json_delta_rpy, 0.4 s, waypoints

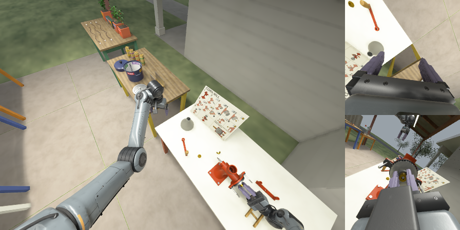R 318 -389 192, 53 83 16, 53 -47 70, 23. L 620 193 354, 0 0 -100, 0 100 0, 94. Base. Camera 227 15 990, 52 12 -85, 22 -98 0

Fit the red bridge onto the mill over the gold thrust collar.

{"right": {"position": {"x": 1.6, "y": 2.3, "z": 0.1}, "rotation": {"roll": 0.3, "pitch": -0.1, "yaw": 0.2}, "grip": 0.47}, "left": {"position": {"x": 0.5, "y": 0.6, "z": 0.4}}}
